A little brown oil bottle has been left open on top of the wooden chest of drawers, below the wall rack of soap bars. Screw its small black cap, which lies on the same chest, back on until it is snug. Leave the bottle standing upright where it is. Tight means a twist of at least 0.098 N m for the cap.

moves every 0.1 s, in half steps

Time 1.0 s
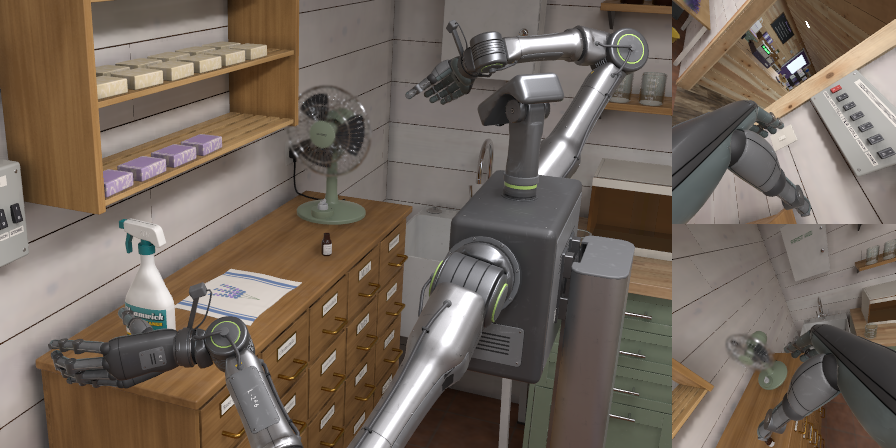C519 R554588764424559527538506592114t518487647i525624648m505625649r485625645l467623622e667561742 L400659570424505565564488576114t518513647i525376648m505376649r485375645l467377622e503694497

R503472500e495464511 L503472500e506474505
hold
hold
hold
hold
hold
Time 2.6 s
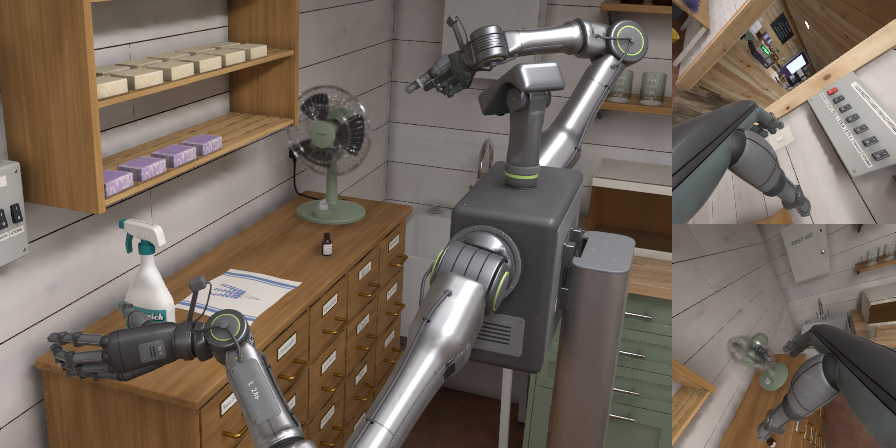C519 R554586764424559527538506592114t518487647i528624648m508625649r488547581l475546574e667557743 L400657571424505565564488576114t518513647i525376648m505376649r485375645l467377622e504690497

Rl500500498 Li502500500m501500500r500532498l502518507
Rl500500498 Li503500500m502500500r502570472l506554502
Lm503500500r503569442l508574473
Rr500501500 Lm502500500r499540441l506556445
Lr500510462l502522451
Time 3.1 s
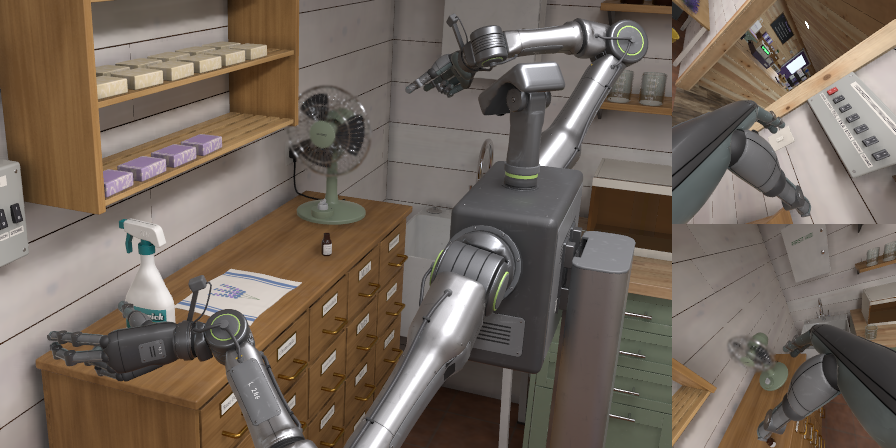C519 R554586764424559527538506592114t518487647i528624648m508625649r488547579l474546571e667557743 L400657571424505565564488576114t518513647i528376648m507376649r486450604l474445613e504690497

Lr501501491l501501473
Lr501500497l501500495
Lr501500497l501500498
R502502499498500501500 Lr501500497l500500498
R495512496494498502500 Lr500500498l500500498
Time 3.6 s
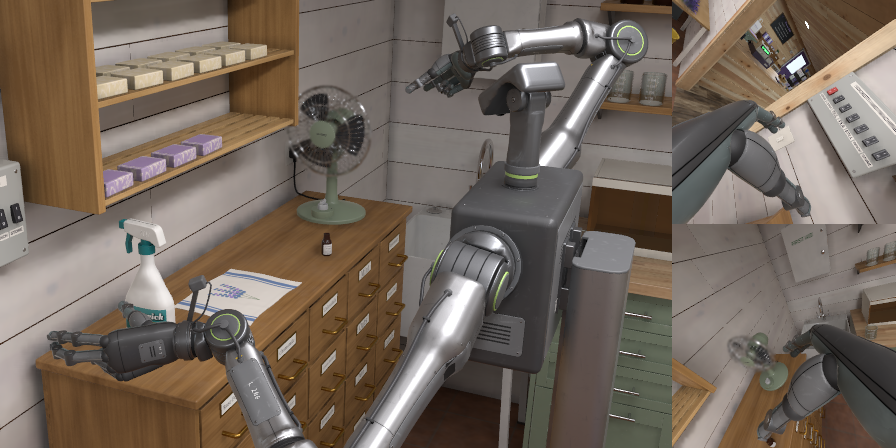C519 R554586764424559527538506592114t518487647i528624648m508625649r488548579l474546571e667557743 L400657570424505565564488576114t518513647i528376648m508376649r488453580l475454573e504690497

R485524493487494502500 Ll500500498
R473536490478492503500
R465548485472490505500
R456558479463490506500
R453566472457488508500
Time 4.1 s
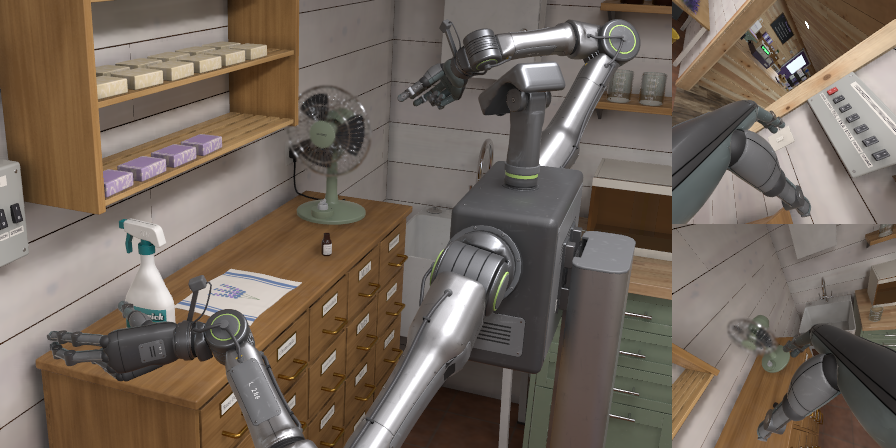C519 R547594761421560514532522592114t518487647i528624648m508625649r488548579l474546571e663558748 L400657571424505565564488576114t518513647i528376648m508376649r488453579l474454571e504690497

R449574465448488510500
R446578457442490511500
R445582453435492512500
R445580446428496512500
R447578442422498514500
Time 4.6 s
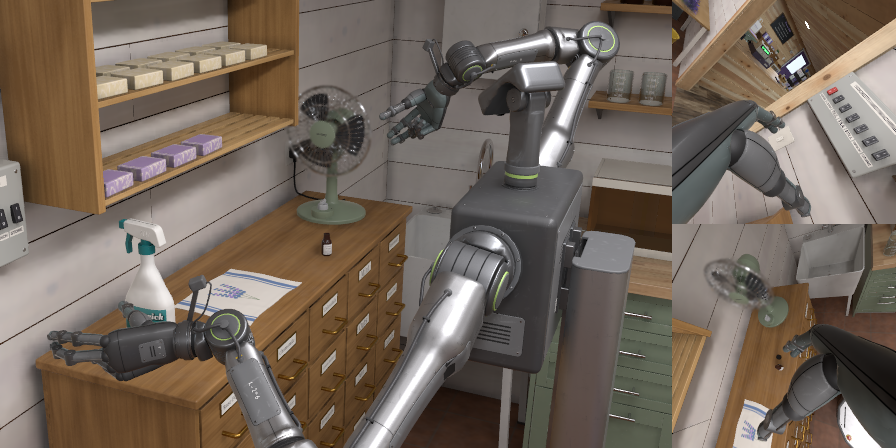C519 R534611751416552484524561575114t518487647i528624648m508625649r488548579l474546571e655561758 L400657571424505565564488576114t518513647i528376648m508376649r488453579l474454571e504690497

R450572440414504514500
R453566443410508514500
R454558449406514512500
R456548455403520512500
R459540466402526510500
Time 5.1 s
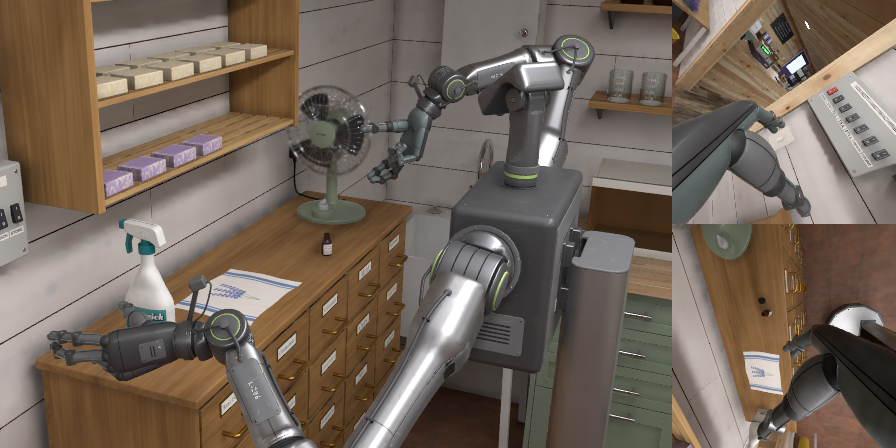C519 R523624738410525464519596520114t518487647i528624648m508625649r488548579l474546571e646571772 L400657571424505565564488576114t518513647i528376648m508376649r488453579l474454571e504690497

R462534478402532510500
R464530494403536507500e482588561
R468530510401540506500e489592554
R472530527405542503500e493588542
R476532539409546503500
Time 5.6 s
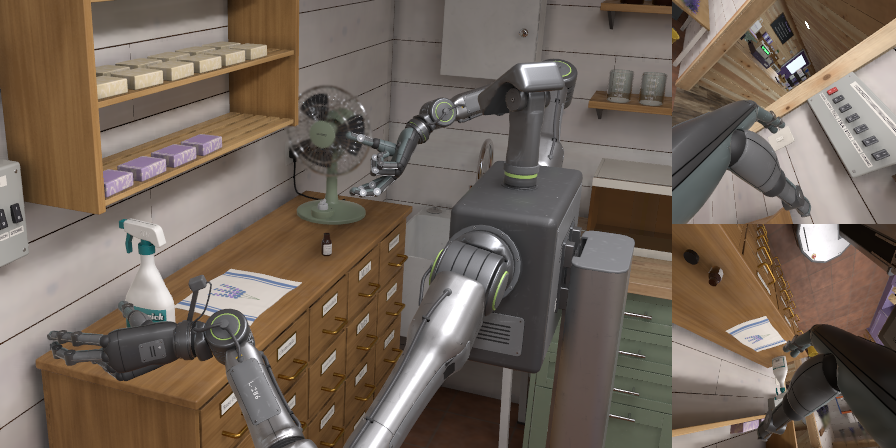C519 R513629738402498483508584447114t518487647i528624648m508625649r488548579l474546571e643588784 L400657571424505565564488576114t518513647i528376648m508376649r488453579l474454571e504690497

R482536551415548501500
R488538560418548499500
R494544565424546497500
R501546568432546497500
R506550567439544497500
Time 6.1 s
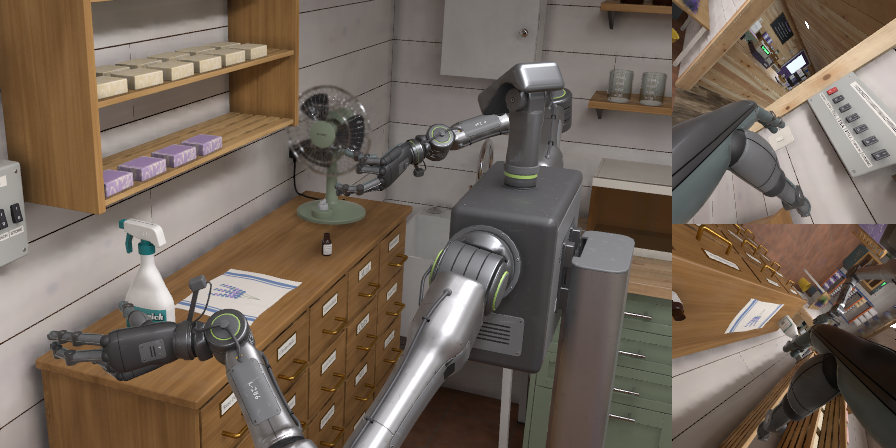C519 R510638752402500519482540410114t518487647i528624648m508625649r488548579l474546571e645606789 L400657571424505565564488576114t518513647i528376648m508376649r488453579l474454571e504690497

R512550562446542496500
R515548556453536496500
R516542550461532496500
R517536542466528497500
R516530533474522498500
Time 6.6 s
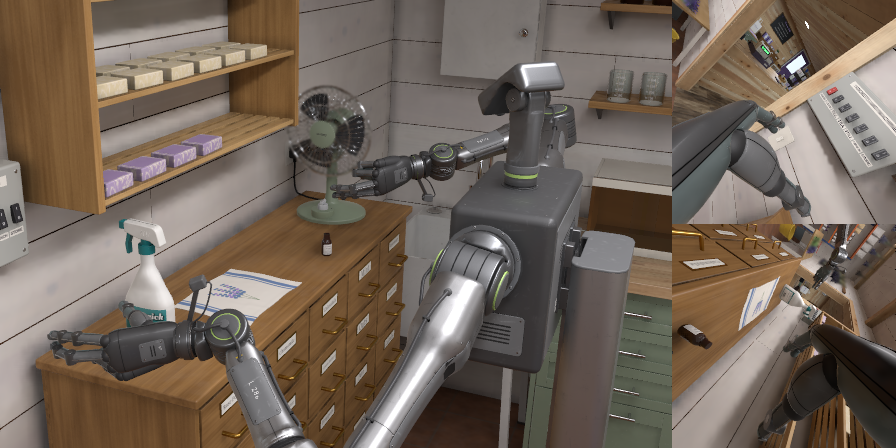C519 R512649765410513542458508409114t518487647i528624648m508625649r488548579l474546571e649616790 L400657571424505565564488576114t518513647i528376648m508376649r488453579l474454571e504690497

R513520522482516498500
R511510512
hold
R506500501
hold
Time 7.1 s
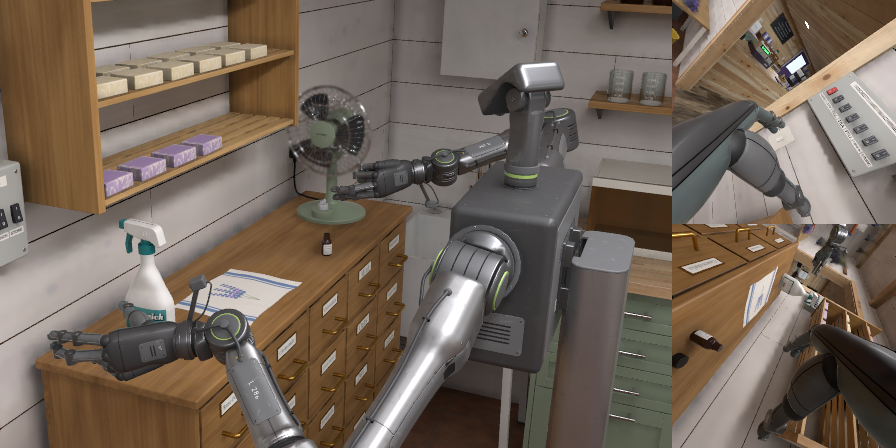C519 R513653768414517547452501412114t518487647i528624648m508625649r488548579l474546571e650618790 L400657571424505565564488576114t518513647i528376648m508376649r488453579l474454571e504690497

hold
hold
hold
hold
R506496498499502498500t500503501i500495501m500497500 L508502504497502500500t500497501i500505501m500503500
R504498499496502498500t500506501i500491501m500494500 L516508513492506499500t500494501i500509501m500506500
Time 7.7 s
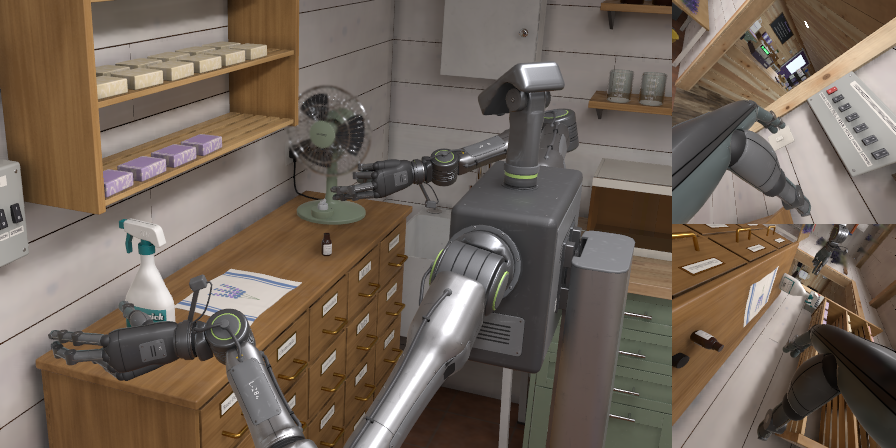C519 R513653769414518548452501412114t518488647i528621649m508623649r488548579l474546571e650618790 L401657571424505565564488576114t518512647i528379649m508377649r488453579l474454571e504690497

R506500501493504497500t500509501i500489500m500491500 L530518528483512497500t500491501i500511500m500509500
R506502501489506495500t500510500i500490500m500490500 L542528542475518493500t500490500i500510500m500510500
R507504503485510493500t500510500i500490500m500489500 L559540563465526493500t500490500i500510500m500511500
R505506504480512492500t500511500i500490500m500489500 L575550579459532490500t500489500i500510500m500511500
R503510505476514490500t500511500i500489500m500489500 L592556592454540493500t500489500i500511500m500511500
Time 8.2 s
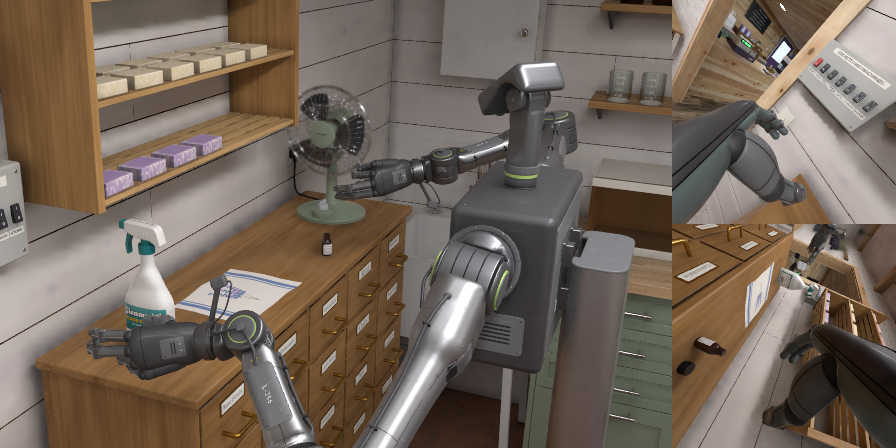C519 R513654769417525550447496415087t518503648i528605649m507609649r488548579l474546571e649620790 L410664582434522572574499568087t518497648i528395649m507392649r488453579l474454571e507695500

R503512508474514487500t500511500i500489500m500489500 L603558601452546495500t500489500i500511500m500511500
R501514509474514487500t500511500i500489500m500489500 L612554607453552496500t500489500i500511500m500511500
R501516512472514485500t500510500i500489500m500489500 L615550612456554499500t500490500i500505500m500511500
R499518513472514485500t500510500i500495500m500489500 L614542618461558503500t500491500i500505500m500505500
R499520513471514484500t500508500i500496500m500495500 L612536624466560504500t500498500m500505500
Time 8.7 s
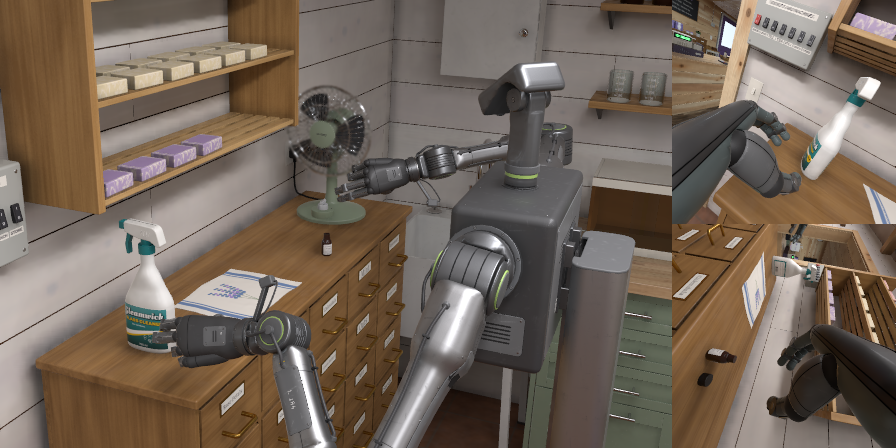C519 R513659772426543552437486423054t518519648i528589649m507591649r488548579l474546571e648628791 L434677605462548579592515535056t518481648i528408649m507408649r488453579l474454571e511711513

R498522511473512482500t500502500m500496500 L606524631473562507500t500497500
R496522512473512482500t500498500i500499500m500499500 L599514638480562507500i500502500r500500499
R495522513475510481500t500505499i500496499m500496499r500500499l500501499 L588502646487562506500t500488498i500506499m500506499r500499497l501499497
R495524513475510481500t500501500i500499500m500499500 L576492654493560505500t500499500i500501500m500501500r500499500l500499500
R492524510473508480500t500504500i500498500m500498500 L563484659498560504500i500499500m500499500r500500501
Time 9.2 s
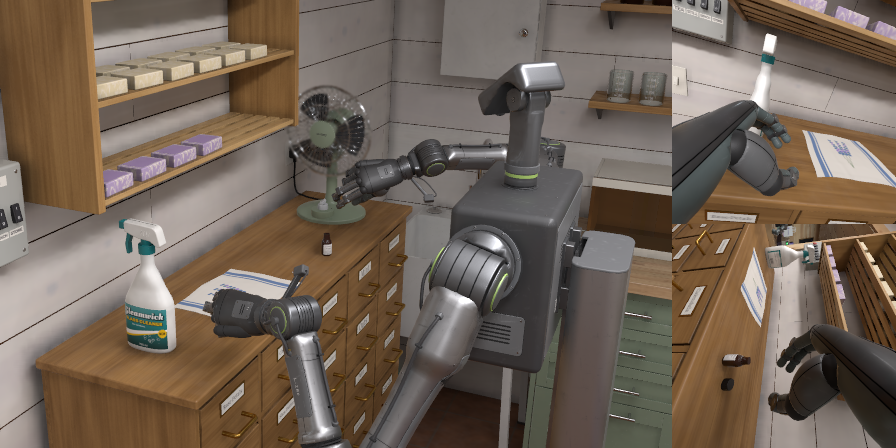C519 R512666775439564547428480434044t518524648i528586649m507586649r488548578l474547570e644639793 L457681639497559581596523487044t518474648i528413649m507413649r488452578l475453570e512726546

R491524511473508480500t500499500i500502500m500501500l501500500 L553476663501560502500l500500501
R490524510473508480500m500501500r500500501 L547470665504558499500
R490524510475508478500 L543466665503558498500
R490524510475508478500 L541464667502558496500
R490522510475506478500 L541464667502560496500
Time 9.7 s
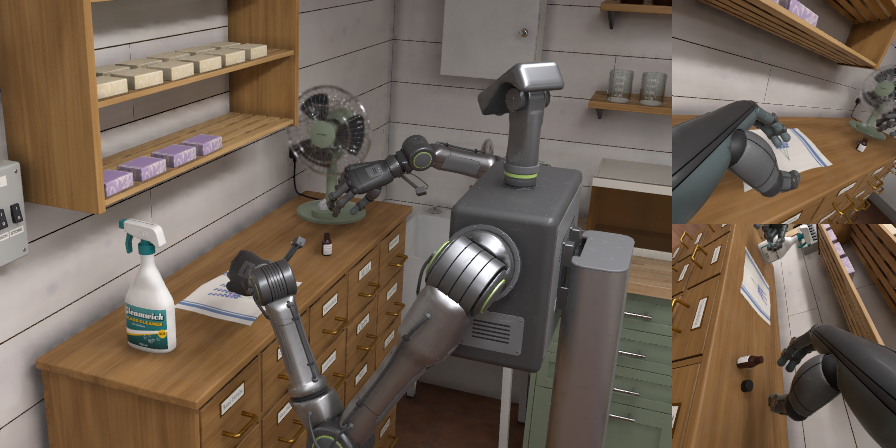C519 R510672778453581536421480442046t518523648i528588649m507587649r488548579l475547571e635651793 L468675674531558575582523448050t518478648i528411649m507410649r488452579l474453571e508725588

R490522510477508477500 L544466667499562496500
R490522510477508477500 L547472668498562494500
R491520509481508479500 L546480659494562495500
R493518507483508480500 L544488650494560495500
R495512506487508485500 L536498631492556496500
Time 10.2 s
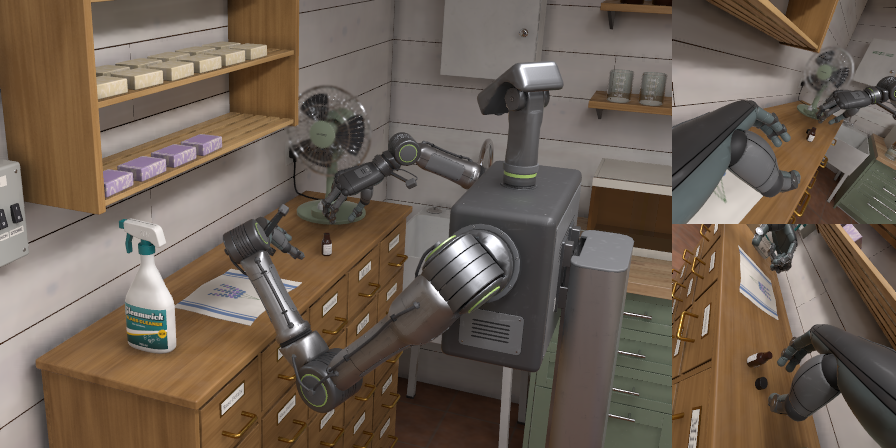C519 R508678780467591525416484449046t518523648i528588649m507587649r488548579l475547571e624661793 L478671705561558554554519418050t518478648i528411649m507410649r488452579l474453571e502709618

R497508502489506488500 L527510611492550496500
R498506501493506490500 L517520593490546497500
R498504501494504492500 L508526577492540496500
R497502500 L495532562493534497500
R499502498498502497500 L480538548495528496500
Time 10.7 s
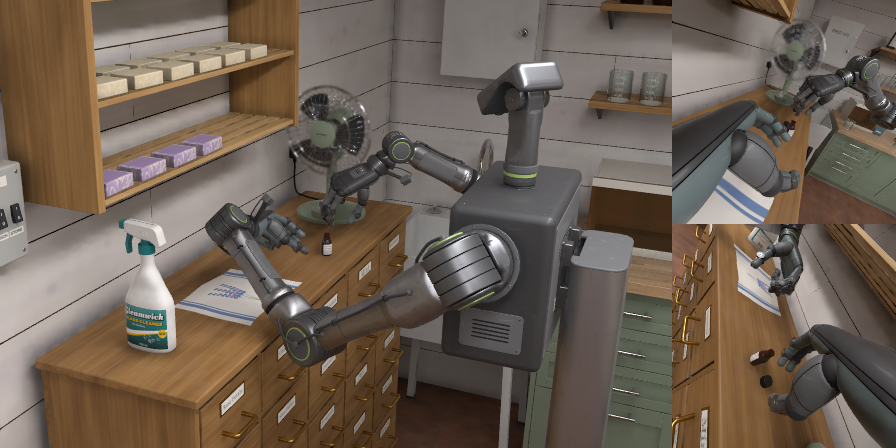C519 R508680781475595520413487453046t518523648i528588649m507587649r488548579l475547571e619665793 L482677726578558523520511403050t518478648i528411649m507410649r488452579l474453571e495692632

L473536534495522496500
L474530518495514496500
L480520507498508497500
L489510498
R503496498
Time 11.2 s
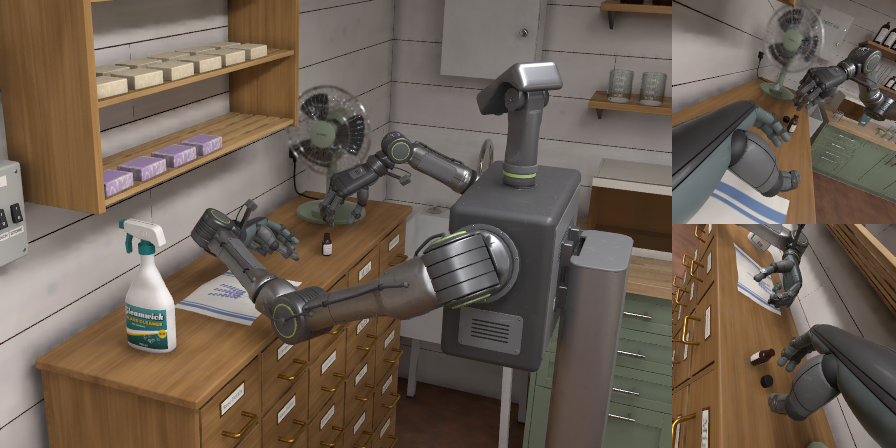C519 R508680781476595520412488453046t518523648i528588649m507587649r488548579l475547571e618666793 L477682729581557514511509401050t518478648i528411649m507410649r488452579l474453571e488682635

L499498496
hold
hold
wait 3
R503496493 L503496493
L504494492
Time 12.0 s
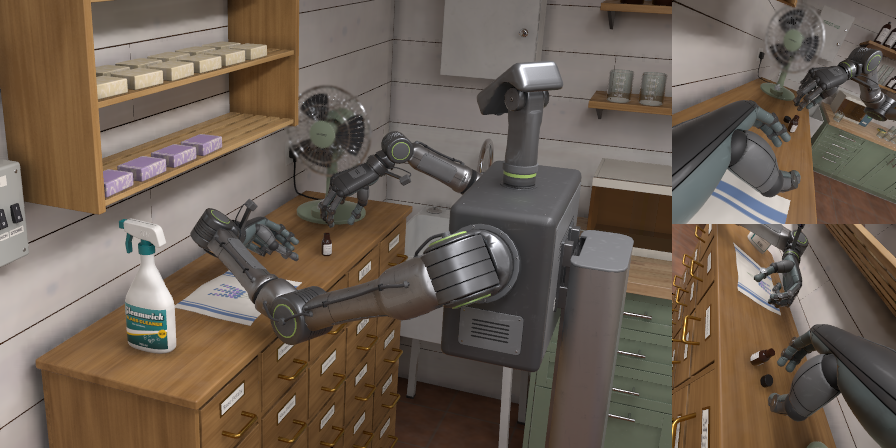C519 R508680781476595520412488453046t518523648i528588649m507587649r488548579l475547571e618665793 L477682729581557514511509401050t518478648i528411649m507410649r488452579l474453571e488682635

R503496493
hold
R502496496
hold
hold
R498500497499500498500
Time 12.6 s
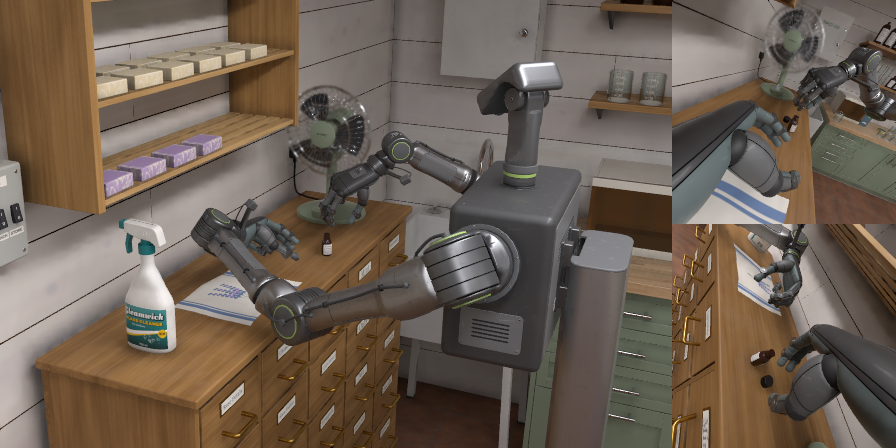C519 R508680781476595520412488453046t518523648i528588649m507587649r488548579l475547571e618665793 L477682729581557514511509401050t518478648i528411649m507410649r488452579l474453571e488682635

R493504497497500495500
R484512502494500492500
R475520506490500490500t500501500i500499500m500499500
R466532507486500483500t500505500i500496500m500495500
R461538508482500478500
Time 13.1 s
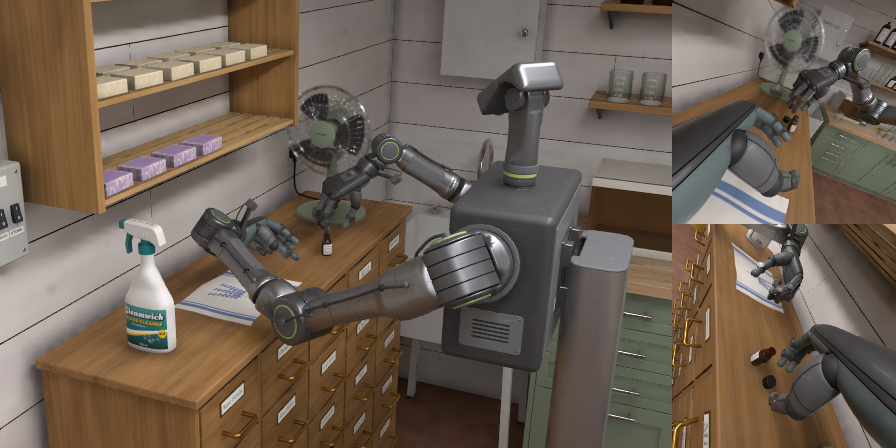C519 R503685782484598513412491454041t518526648i528585649m507585649r488548579l475547571e610672791 L477682729581557514511509401050t518478648i528411649m507410649r488452579l474453571e488682635

R465542505479500473500i500496500
R472542505479500473500i500499500m500499500r500500499
R481542501482500478500t500507499i500497500m500497499r500500497l500500498
R490538500490500485500t500501500i500499500m500499500r499500500l500500501
R496530498t500505499i500498499m500497499r500500499l500499500
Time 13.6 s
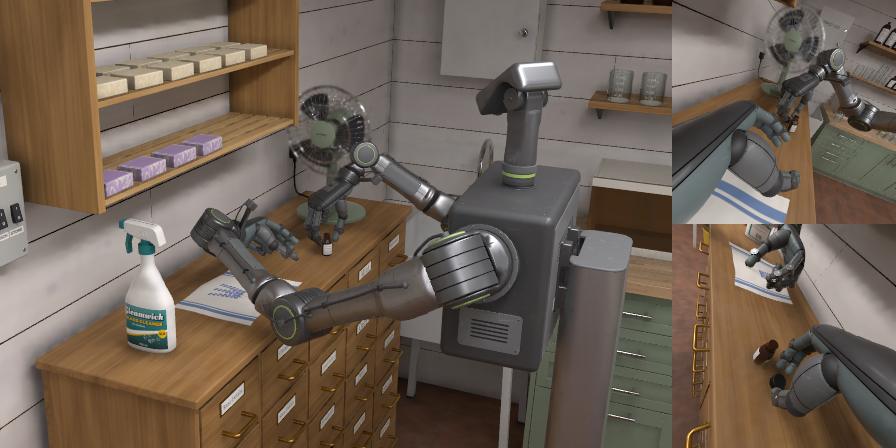C519 R499694783500600500411500454032t518531647i528582649m507581648r488548578l475547570e593680786 L477682729581557515511509401050t518478648i528411649m507410649r488452579l474453571e488682635

R500520497t500497501i500500501m500501501r500500502l500500501
Ri500501501r500500501
R502502496500500500500i500501501m500502501
hold
Rt500502500i500497500m500498500
Rt500506500i500494500m500495500
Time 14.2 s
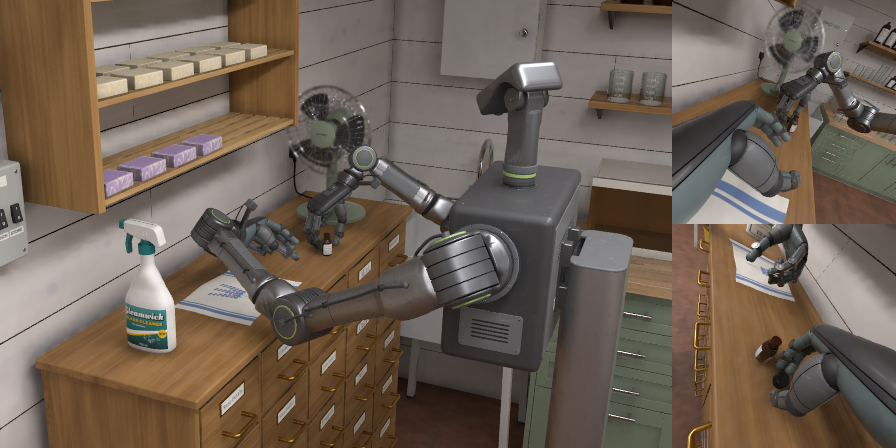C519 R499697783500600500411500454035t518529648i528582650m507582649r488548579l475547571e593682785 L477682729581557514511509401050t518478648i528411649m507410649r488452579l474453571e488682635

Rm500495500
Rt500505500i500494500m500495500
Rt500505500i500495500m500495500
Rt500502500i500498500m500498500
Rt500507498i500497499m500497499r500500499
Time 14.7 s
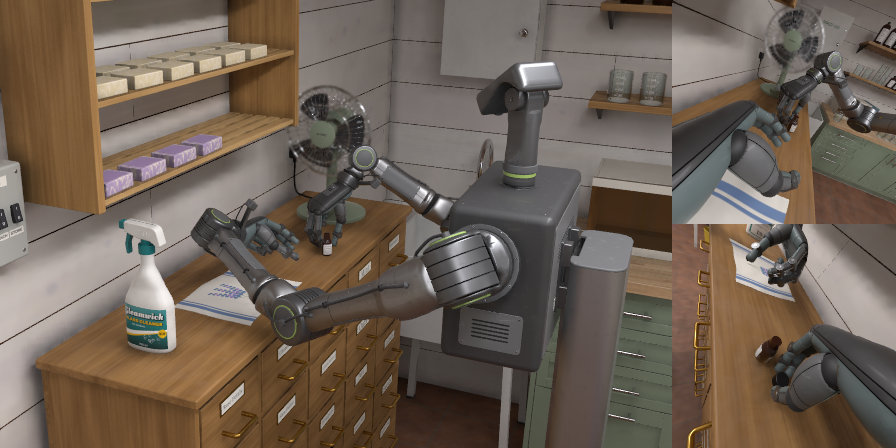C519 R499696783500600500411500454021t518535649i528574650m507575650r488548579l475547571e593682785 L477682729581557514511509401050t518478648i528411649m507410649r488452579l474453571e488682635

Rt501514496i499494498m500494497r500500496l501500497
Rt501518494i499491497m500491496
Rr500500496l501501497
Rt501518494i499490497m499490496r500500497l501501497
Rt501517495r500500497
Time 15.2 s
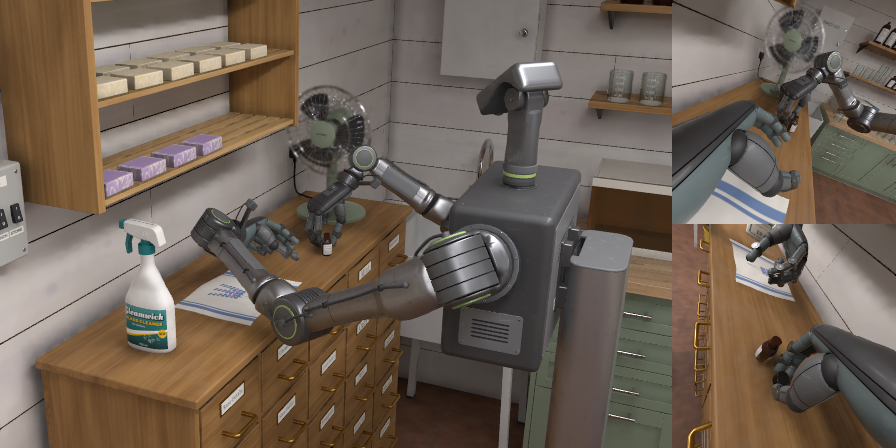C519 R499697783500600500411500454018t518538647i529572649m507575649r488548574l475548566e593682785 L477682729581557514511509401050t518478648i528411649m507410649r488452579l474453571e488682635

Ri498491497r500500497l500500497
Rr500501497l500500497
hold
R500492497r500501497l500501497
R500484497500498500500
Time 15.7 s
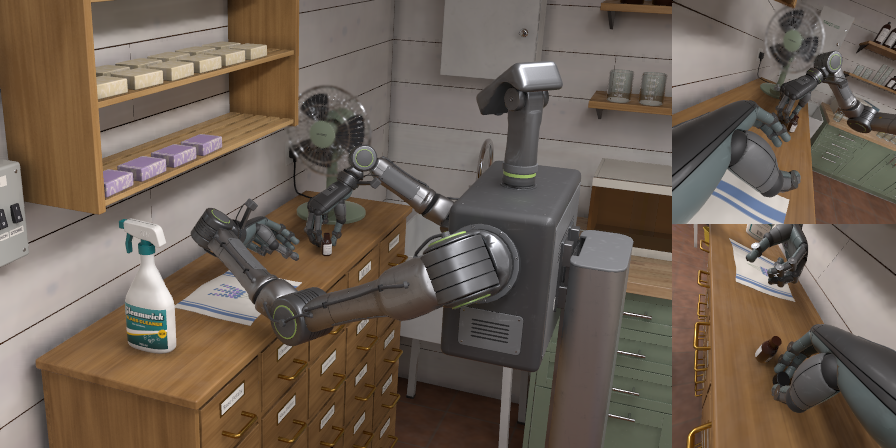C519 R499696783500600500411500454018t518538648i528572649m507574649r488549569l474548562e593682785 L477682729581557514511509401050t518478648i528411649m507410649r488452579l474453571e488682635

R502468496500494500500r500501497
R501450494500486500500l500501499
R502430489500478500500
R500412483500466500500r499502499
R498410470500456500500
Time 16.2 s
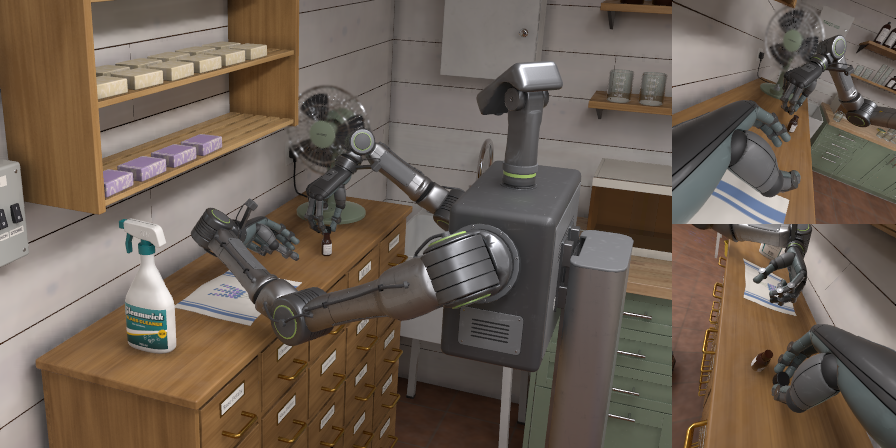C519 R499684781500600500419500441018t518538648i528572649m507574649r488550567l474549561e588675787 L477682729581557514511509401050t518478648i528411649m507410649r488452579l474453571e488682635

R496426456500446500500
R495454447500444500500
R493482449500446500500
R495500455500456500500
R497506468499470498500
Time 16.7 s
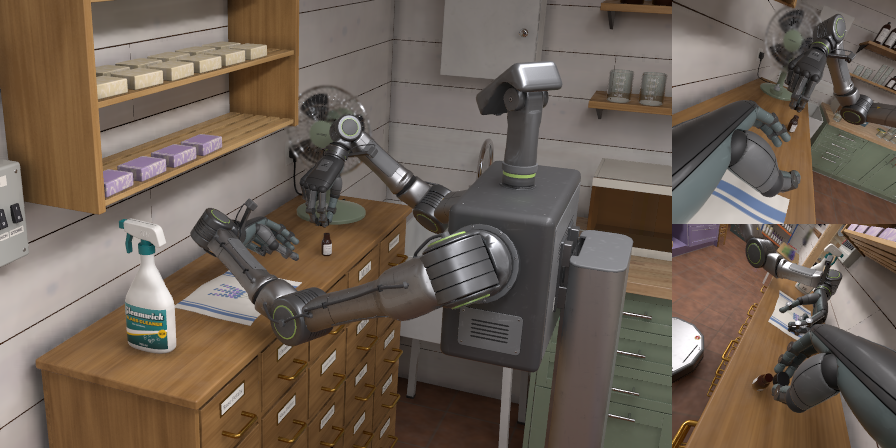C519 R497677772500600500446500416018t518538648i528572649m507574649r488551567l474550561e574672785 L477682729581557514511509401050t518478648i528411649m507410649r488452579l474453571e488682635

R501504480499482498500
hold
hold
hold
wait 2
R504500495
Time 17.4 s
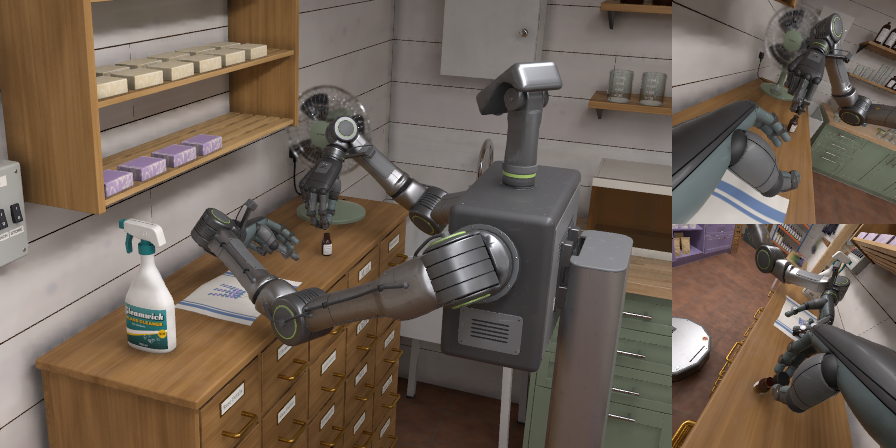C519 R497678771500600499451499413018t518538648i528572649m507574649r488551567l474550561e571673783 L477682729581557514511509401050t518478648i528411649m507410649r488452579l474453571e488682635

R507502493
R511506492
R516508491
R513510494
R508508494
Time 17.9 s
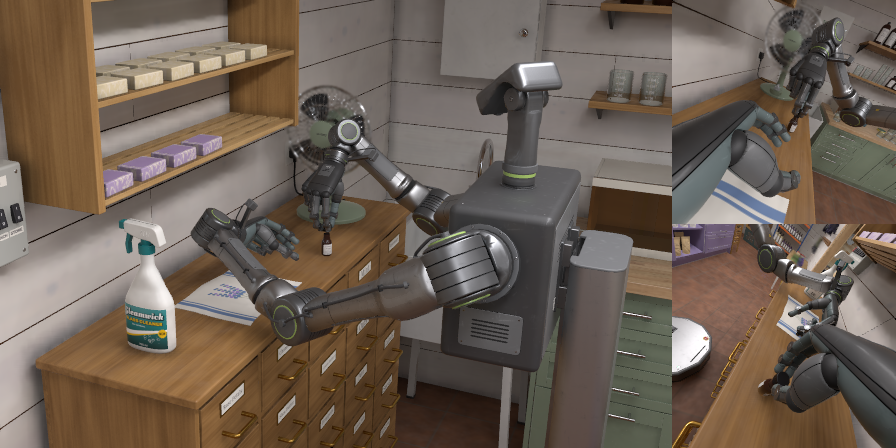C519 R499680770500600499451500413018t518538648i528572649m507574649r488551567l474550561e574674783 L477682729581557514511509401050t518478648i528411649m507410649r488452579l474453571e488682635

R504510495
R501512494
R502512496
R502512496
R503510498
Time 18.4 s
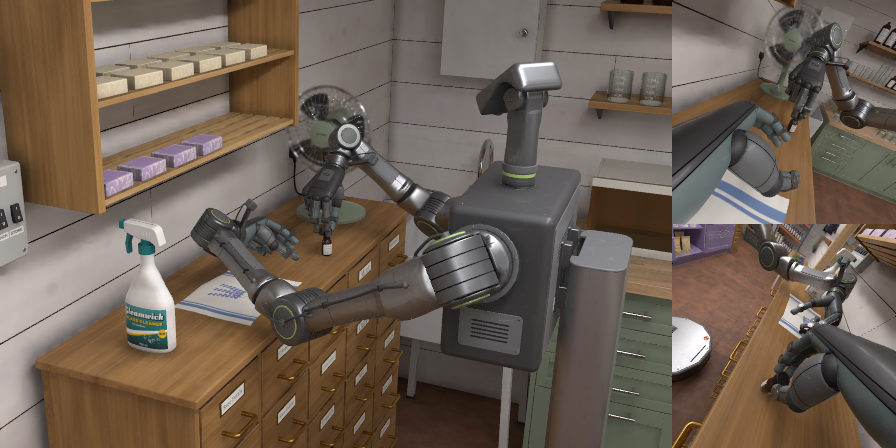C519 R499683770500600499451500413018t518538648i528572649m507574649r488551567l474550561e575676783 L477682729581557514511509401050t518478648i528411649m507410649r488452579l474453571e488682635

R502508496
hold
hold
R502498496
hold
hold
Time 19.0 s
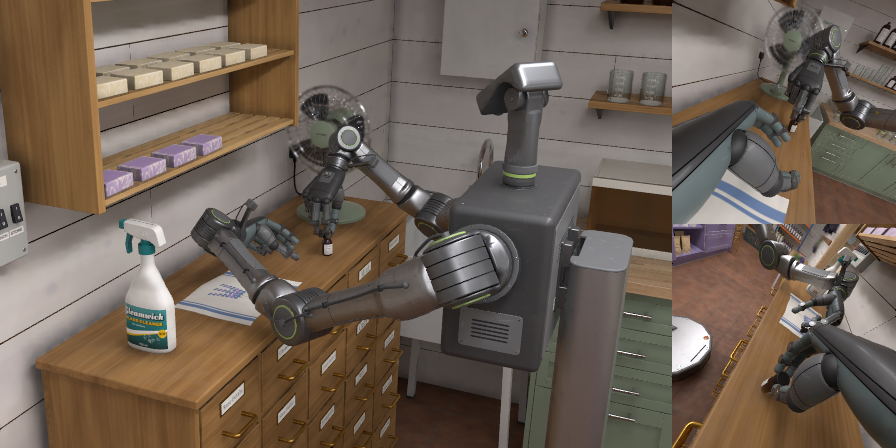C519 R499684769500600499451500413018t518538648i528572649m507574649r488551567l474550561e575677782 L477682729581557514511509401050t518478648i528411649m507410649r488452579l474453571e488682635

R502502496502502499500
R502506496502506499500
R502508496500512500500
R500506497501522502500
R500506497501542502500
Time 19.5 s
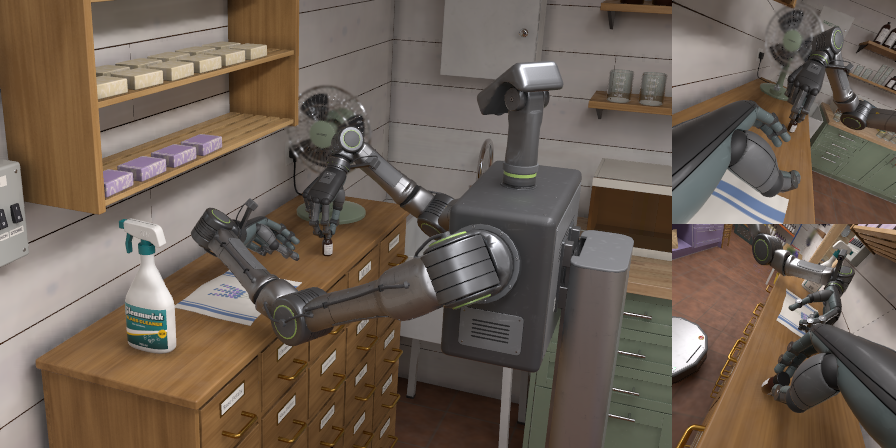C519 R500684769500600500445500416017t518538648i528572649m507574648r488551567l474550561e577678783 L478682729581557514511509401050t518478648i528411649m507410649r488452579l474453571e488682635

R500506497500564500500
R502506496500582500500
R502506496500590500500
R501506494500594500500
R499506496500596500500
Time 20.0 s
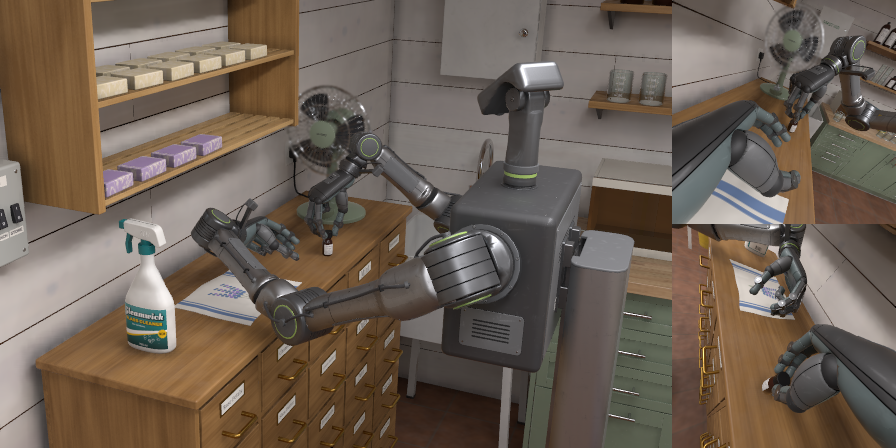C519 R500684769501600500409501458017t517538648i528571649m507574648r488551567l474550561e588679785 L477682729581557515511509401050t518478648i528411649m507410649r488452579l474453571e488682635

R499506496501598502500
R500506497501596502500
R500506497501592502500t503518495
R500506497500584500500
R499506496500566500500
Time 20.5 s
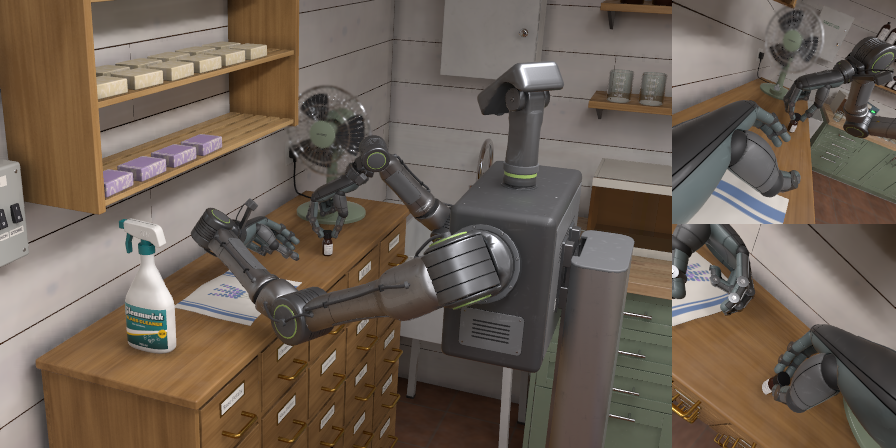C519 R499684769500600499405500530017t518538648i528571649m507574648r488551567l474550561e586686780 L477682729581557514511509401050t518478648i528411649m507410649r488452579l474453571e488682635

R500504497500548500500
R502506496502526499500
hold
L502498496
hold
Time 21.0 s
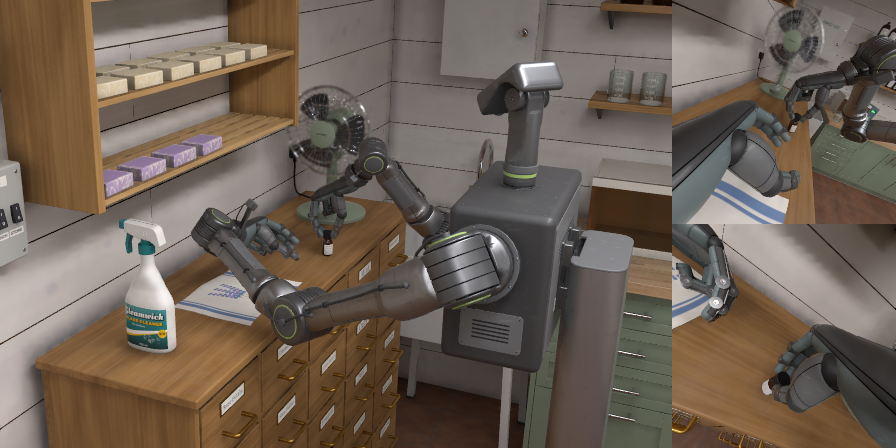C519 R499684769500600500411500545017t518538648i528571649m507574648r488551567l474550561e580690776 L477682729581557514511509401050t518478648i528411649m507410649r488452579l474453571e488682635

hold
R502500499t502509498i499496499m500495499
R502496499t500501500i500499500m500499500
R500496497t500499500i500501500m500501500
R502496496500498500500
R502494496500488500500t500500499i500501500m500501500
